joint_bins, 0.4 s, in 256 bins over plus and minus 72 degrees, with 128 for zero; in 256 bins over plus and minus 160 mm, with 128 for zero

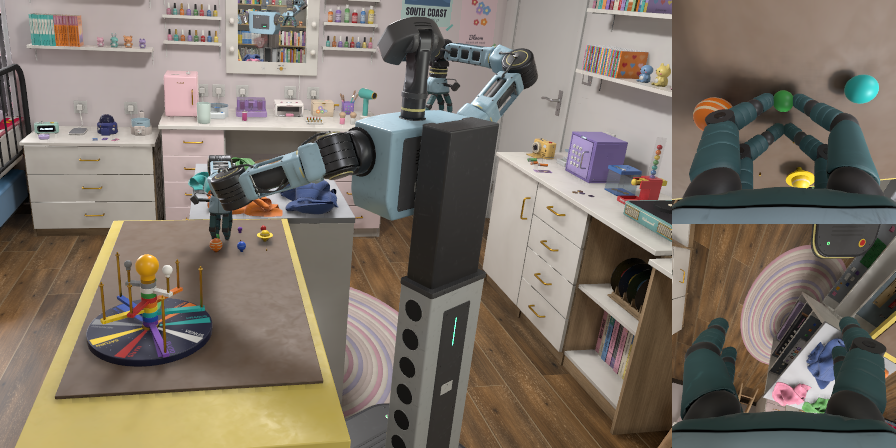R joints 15 130 -8 102 -50 91 94, 354 -442 371, 0 0 -100, 0 100 0, 112, tips 19 -66 131, 19 66 131, -19 66 131, -19 -66 131. L joints 58 40 -65 73 -114 87 -12, 544 270 32, 0 -1 -100, 75 -66 0, 16, tips 18 15 131, 19 -17 131, -19 -6 129, -19 6 129. Torso joints 723. Base. Camera -1008 1180 766, 70 -62 -36, -65 -76 5

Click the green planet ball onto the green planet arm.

128 128 128 128 128 128 128 255 128 128 128 128 128 128 128 128 128 128 128 128 131 137 131 141 132 136 131 4 128 128 128 128 128 128 128 128 128 128 128 128 128 128 128 128
